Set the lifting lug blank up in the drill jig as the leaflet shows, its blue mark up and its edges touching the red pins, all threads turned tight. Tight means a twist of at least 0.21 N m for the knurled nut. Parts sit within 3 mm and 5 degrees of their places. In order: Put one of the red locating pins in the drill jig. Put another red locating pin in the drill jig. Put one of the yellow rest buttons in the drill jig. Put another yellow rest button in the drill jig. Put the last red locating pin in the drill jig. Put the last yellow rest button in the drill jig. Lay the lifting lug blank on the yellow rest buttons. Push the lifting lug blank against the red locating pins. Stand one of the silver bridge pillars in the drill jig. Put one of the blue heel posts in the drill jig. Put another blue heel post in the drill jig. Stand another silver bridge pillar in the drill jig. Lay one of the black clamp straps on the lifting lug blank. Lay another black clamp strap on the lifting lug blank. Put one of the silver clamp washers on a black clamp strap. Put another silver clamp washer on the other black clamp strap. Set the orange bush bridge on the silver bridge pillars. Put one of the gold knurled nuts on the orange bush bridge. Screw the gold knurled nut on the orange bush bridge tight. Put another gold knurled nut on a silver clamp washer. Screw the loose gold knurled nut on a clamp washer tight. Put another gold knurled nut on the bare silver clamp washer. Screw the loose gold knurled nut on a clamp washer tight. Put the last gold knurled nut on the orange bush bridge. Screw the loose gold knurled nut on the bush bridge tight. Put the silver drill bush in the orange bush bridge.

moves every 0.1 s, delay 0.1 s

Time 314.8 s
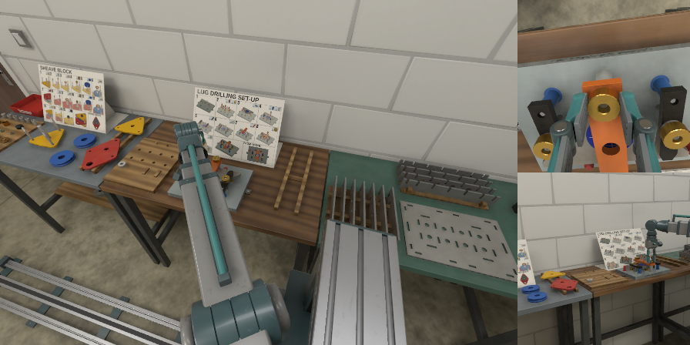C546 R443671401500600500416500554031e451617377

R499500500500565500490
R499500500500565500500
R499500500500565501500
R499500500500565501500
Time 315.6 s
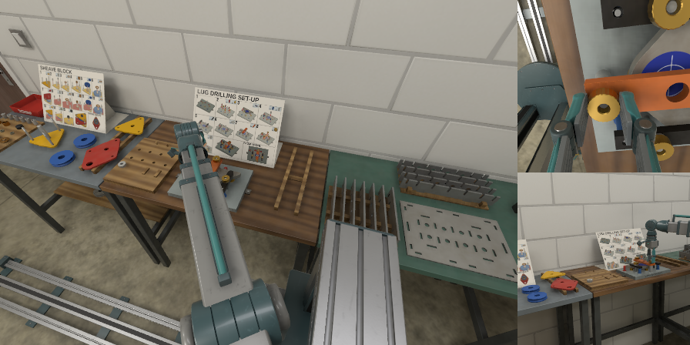C546 R443671401500600500545500589030e451617377

R499500500500565500500
R499500500500565500500
R499500500500566500500
R499500500500565501500
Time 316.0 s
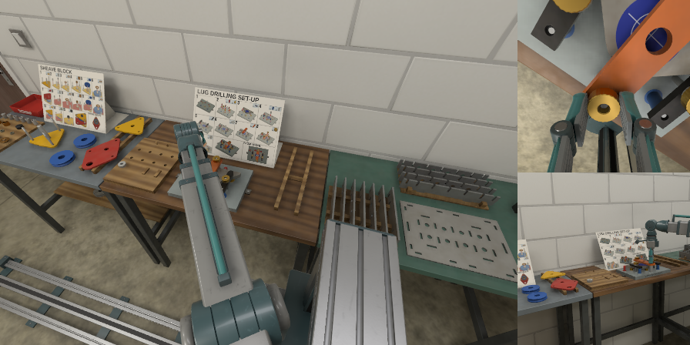C546 R443671401500600500595500532030e451617377

R499500500500565500500
R499500500500565500500
R499500500500566500500
R499500500500566500500
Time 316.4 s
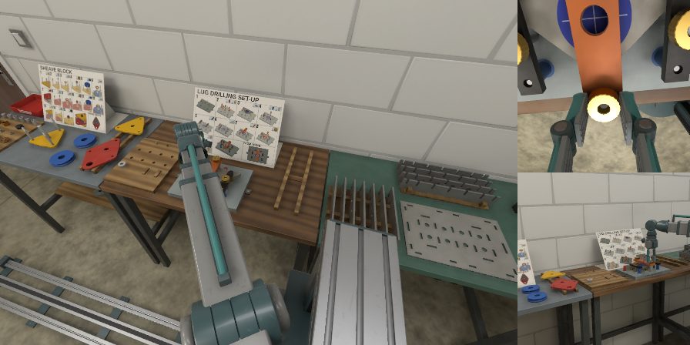C546 R443672401500600500585500448030e451617377

R499500500500565500500
R499500500500565501500
R499500500500565501500
R499500500500565500500
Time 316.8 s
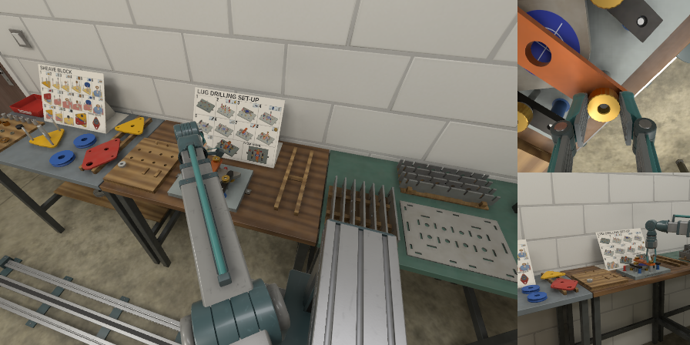C546 R443672401500600500533500406030e451617377

R499500500500565500500
R499500500500566500500
R499500500500566500500
R499500500500562500500
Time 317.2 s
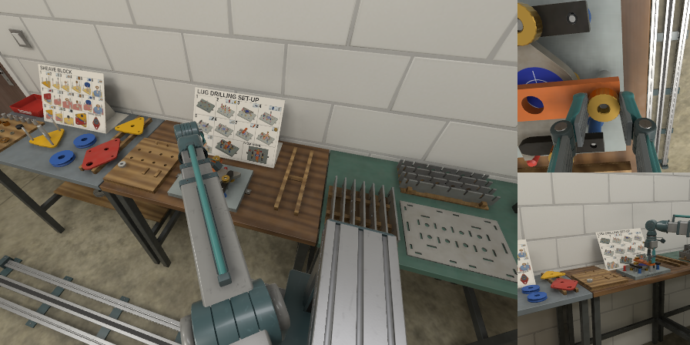C546 R443672401500600500448500415030e451617377

R499500500500543500500
R499500500500523500500
hold
hold
